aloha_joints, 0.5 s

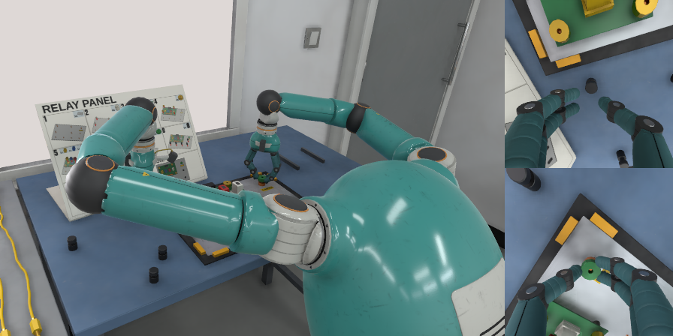R joints 115 47 -64 97 94 -100 -144, 504 -46 38, 0 0 -100, -77 -64 0, 17, tips 0 -17 145, 12 16 146, -12 18 146. L joints 118 90 -78 104 104 -91 21, 505 328 62, 1 -1 -100, -94 33 -1, 24, tips 0 22 146, 12 -20 146, -12 -20 147. Torso joints 351. Base. Camera -335 650 623, 70 -55 -46, -58 -81 8
[2.056, 1.571, -1.355, 1.809, 1.819, -1.592, 0.375, 0.19, 0.000, 0.022, 0.146, 0.012, -0.020, 0.146, -0.012, -0.020, 0.147, 1.999, 0.812, -1.112, 1.687, 1.636, -1.744, -2.508, 0.14, 0.000, -0.017, 0.145, 0.012, 0.016, 0.146, -0.012, 0.018, 0.146, 0.351, 0.000, 0.000, 0.000]

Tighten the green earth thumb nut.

[2.054, 1.570, -1.357, 1.809, 1.818, -1.590, 0.374, 0.19, 0.000, 0.021, 0.146, 0.012, -0.020, 0.146, -0.012, -0.020, 0.147, 2.018, 0.824, -1.145, 1.693, 1.649, -1.718, -1.432, 0.02, 0.000, 0.005, 0.134, 0.012, -0.002, 0.139, -0.012, 0.000, 0.140, 0.352, 0.000, 0.000, 0.000]
